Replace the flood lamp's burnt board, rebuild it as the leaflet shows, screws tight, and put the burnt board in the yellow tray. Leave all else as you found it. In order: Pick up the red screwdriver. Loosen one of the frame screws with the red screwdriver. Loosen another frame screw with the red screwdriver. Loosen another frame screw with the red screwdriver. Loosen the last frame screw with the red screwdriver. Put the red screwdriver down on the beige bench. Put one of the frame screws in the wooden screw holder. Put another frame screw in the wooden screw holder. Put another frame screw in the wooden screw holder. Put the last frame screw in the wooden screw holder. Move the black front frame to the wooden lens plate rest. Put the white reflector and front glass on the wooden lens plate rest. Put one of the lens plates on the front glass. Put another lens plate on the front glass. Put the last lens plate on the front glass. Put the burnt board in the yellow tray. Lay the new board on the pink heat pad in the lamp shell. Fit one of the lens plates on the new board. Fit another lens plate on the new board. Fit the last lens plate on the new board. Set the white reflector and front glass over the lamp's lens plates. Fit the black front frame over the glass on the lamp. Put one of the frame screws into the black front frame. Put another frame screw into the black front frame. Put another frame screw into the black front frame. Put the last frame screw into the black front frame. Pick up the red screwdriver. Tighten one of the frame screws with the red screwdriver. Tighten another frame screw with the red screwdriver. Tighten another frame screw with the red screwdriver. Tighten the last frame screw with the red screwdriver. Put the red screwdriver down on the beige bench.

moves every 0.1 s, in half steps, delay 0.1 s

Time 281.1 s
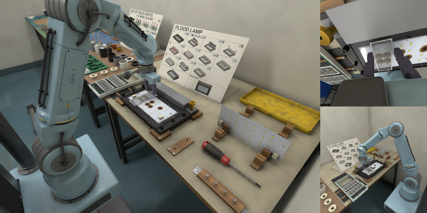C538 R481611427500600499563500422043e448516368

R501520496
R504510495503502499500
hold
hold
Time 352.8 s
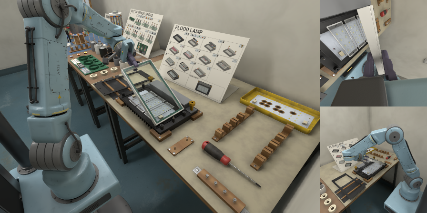C538 R471582420553552433531415457017e421518386

R489536513485502488500
R490538511483502489500
R493538508482502491500
R493538506484500492500
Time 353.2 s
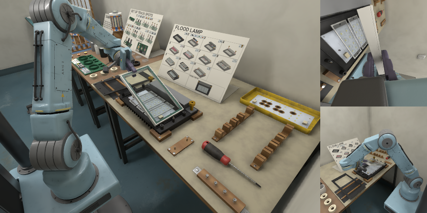C538 R468591423556539427523408468017e419525396

R494538504486500493500
R494534504489500494500
R497526503494500493500
R497516501497498497500
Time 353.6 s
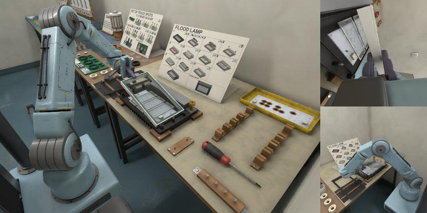C538 R467599424559528424517404479017e417532405

hold
hold
hold
hold
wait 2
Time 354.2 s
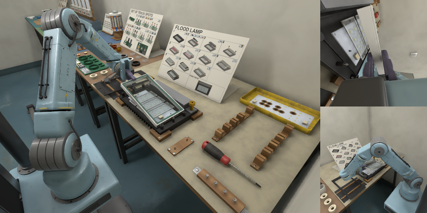C538 R467601425560525424516403480017e417533407

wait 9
R502500501
R504500501500500500523
hold
R500498500
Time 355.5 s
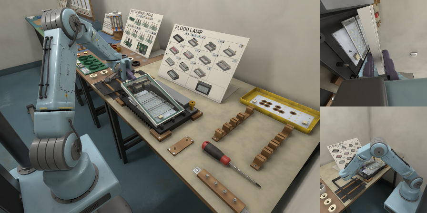C538 R467601425559526424516403480024e417534407

hold
R500500500500498500500
R499500502496490505500
R499500502492482510500
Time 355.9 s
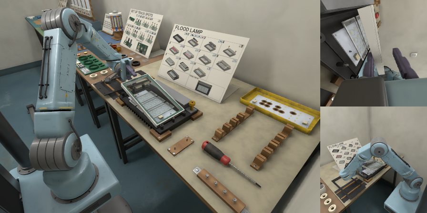C538 R467601425560526425517403481040e417533407

R499500502488474515500
R500500504482468519500
R500502504480464520500
R500502504479466518500
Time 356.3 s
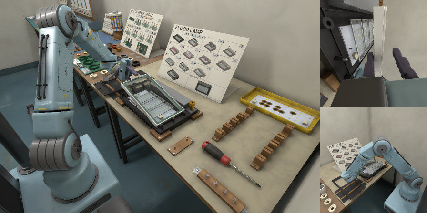C538 R467601425572526436532405497040e416531404

R499500502477466517500
R499502504476468519500
R499502502473470520500
R499502502472472519500
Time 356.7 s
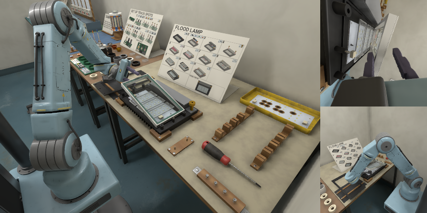C538 R467602426583527451542412523040e415527399

R499500502470472517500
R497500501471472515500
R497502501470472517500
R497502501470474519500
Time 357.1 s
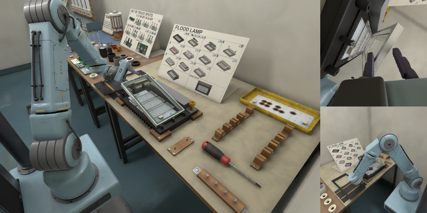C538 R467602427589529463545426551040e415525396

R498502499470478523500
R498502499471480528500
R499502497473484528500
R499502497476490525500
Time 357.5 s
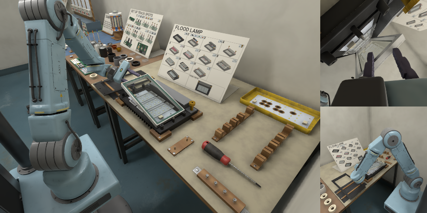C538 R466603427588538471546449573040e416521391

R500502496487504519500
R502502494495516513500
R502502494499514508500
hold
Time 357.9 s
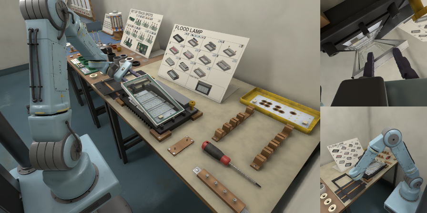C538 R466603426581546464554463576041e418520389

hold
hold
R503502499501512503500
R499506502502520505500
R496510505504526508500
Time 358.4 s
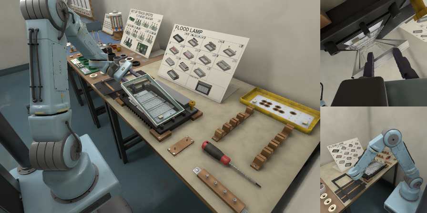C538 R466603426580547462557464574040e418521390

R496510505505532510500
R495510507507534511500
R495512507506530513500
R497512503504522518500
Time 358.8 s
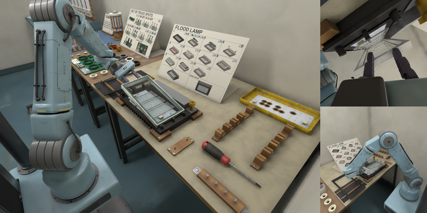C538 R464605428567554449573467560040e421524395

R497512501504514525500
R498510499505506527500
R499510497506500530500
R499512497508498531500
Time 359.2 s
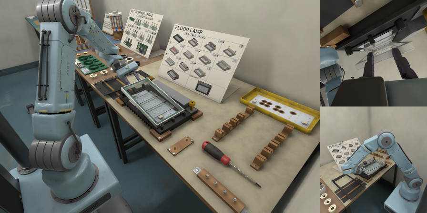C538 R462608430552566445582479553040e425524395

R500514496509498529500
R501520496511498528500
R501526496514498526500
R503526497514498520500
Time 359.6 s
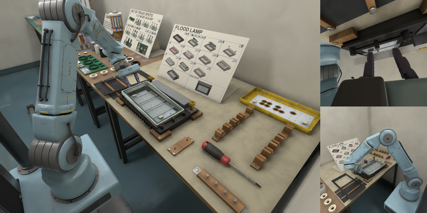C538 R461611430538579452583495556040e429522391

R504520495510500514500
R504510495506502507500
R503504497502504501500
R499500502
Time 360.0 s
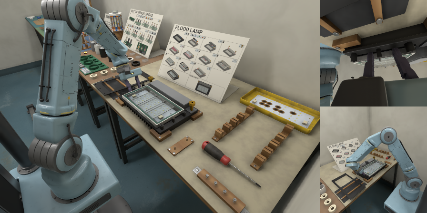C538 R461615430529587460581500559040e433521388

R495496507
R493478508
R493460508
R493458506
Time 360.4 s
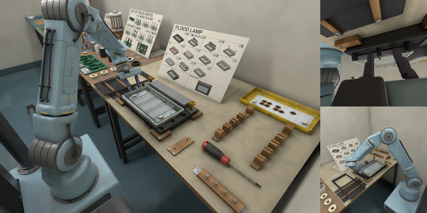C538 R460613431529587459582500557040e432521388

R496466505
R499480502
R500492500
hold
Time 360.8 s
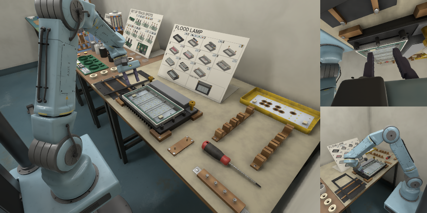C538 R459606432529587459582500557040e431519385

hold
R497492501502504501500
R492484504504512500500
R483484506510530497500
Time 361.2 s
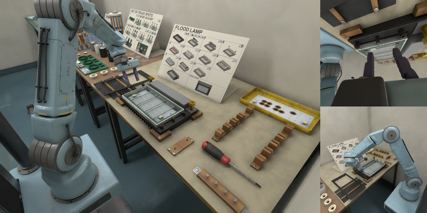C538 R459604433528587459583499555040e431519385

R474490512516548497500
R469494514520556497500
R467498514520560497500
R467502515520560497500
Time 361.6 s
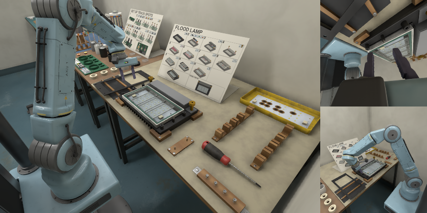C538 R453602435515592463597492521040e430518384

R469504516522560498490
R467504515522560498500
R469506516522560498500
R468508518520560497500
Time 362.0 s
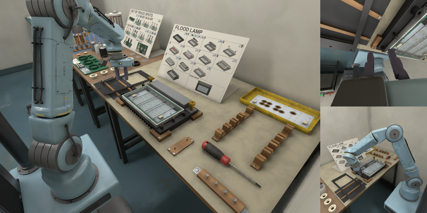C538 R445603438502597474596491474030e429517382

R470508519520560497500
R470512519520560497500
R473514516520556499500
R479516511515540499500
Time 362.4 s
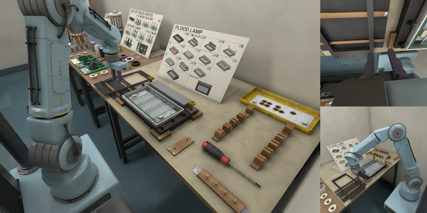C538 R439606442496599490574496433030e426515379

R489514507509524499500
R497508503504512500500
hold
R500500500
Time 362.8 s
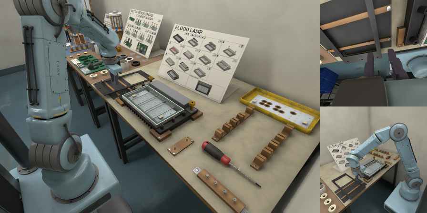C538 R437608444495600497562500421030e424515378

hold
R502502501
R510506508
R523510519
R543520533
R558528545
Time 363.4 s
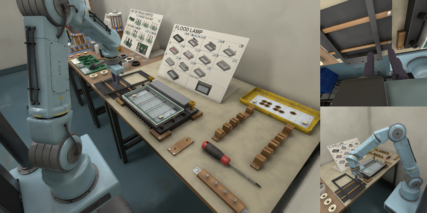C538 R439609446495600497562500422030e425516380

R559534547
R551538540
R535540526
R519536511
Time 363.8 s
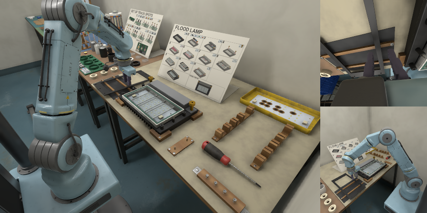C538 R451616455495600496562500422030e432523392

R508524501
R505512493
R502504494
R501502498
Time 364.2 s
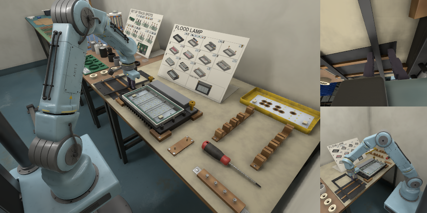C538 R454622456495600497562500422030e434526395

R500502500500500500470
R501500498
hold
hold
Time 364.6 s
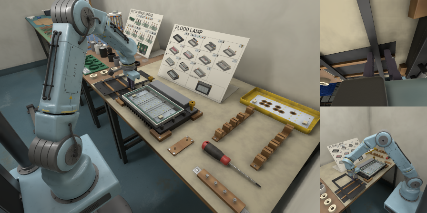C538 R454622456495600497562500422017e434526395

hold
hold
hold
hold
R500488500
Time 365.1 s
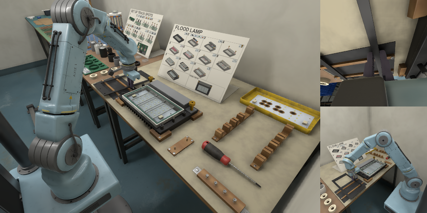C538 R454622456495600497562500422013e434525394

R500472500
R501452498500502500500
R503438491500508500500
R508432471500522500500
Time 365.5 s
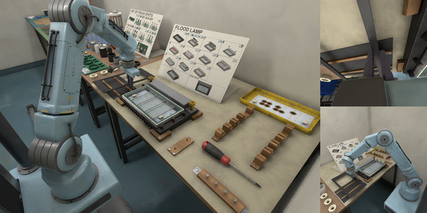C538 R454617456495600496562500421013e433524392

R515432454501534498500
R518442439501544498500
R522456429501552498500
R523472425501556498500
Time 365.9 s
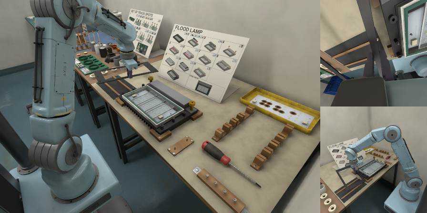C538 R457603446496600497541499409013e430517381

R523482425501554498500
R522490427501554498500
R523492425501554498500
R523498425501554498500
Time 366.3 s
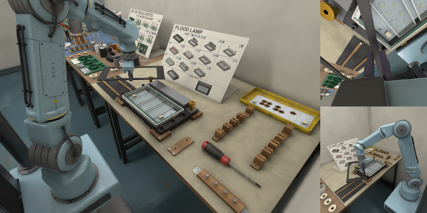C538 R462598430497600499499499400013e428511368

R523502425499554497500
R523506425498554499500
R523510425501554498500
R523516425501554498500
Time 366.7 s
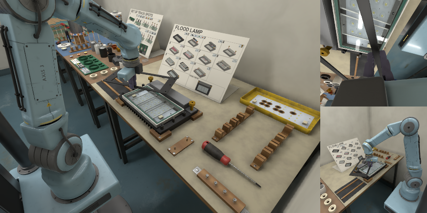C538 R468599413498600500458499409013e426508357

R522520429499550497500
R520526441499542497500
R513528458501530498500
R506526479501516498500
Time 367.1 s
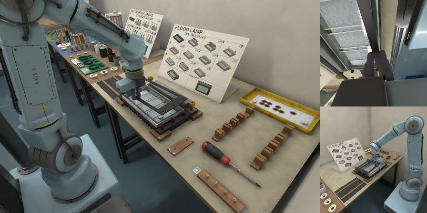C538 R472604398499600500427500432013e426507351

R501522492
R501514498
R500504500500500500500
hold
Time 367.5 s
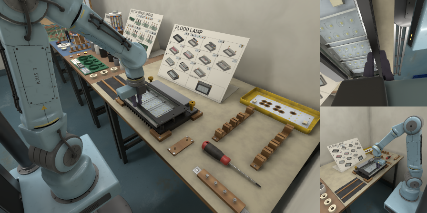C538 R473609395500600500422500437013e427507352

hold
R499504502501502498500
R499512504
R499514502499502497500
